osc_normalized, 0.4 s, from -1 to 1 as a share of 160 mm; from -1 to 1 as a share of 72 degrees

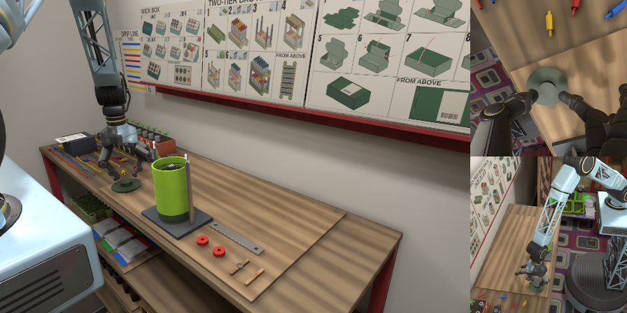R 521 498 845, 0 0 -100, 90 -43 0, 37, tips 0 -32 176, 30 124 157, 0 29 178, -30 125 157. Base. Camera 81 -400 1275, 69 62 -38, 66 -75 -2

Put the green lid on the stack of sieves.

[0.001, -0.005, -0.061, 0.000, 0.000, 0.000, 0.67, 0.000, 0.028, 0.000, 0.000, 0.000, 0.000, 0.000, -0.029, 0.000, 0.000, 0.000, 0.000, 0.000, 0.000, 0.000]
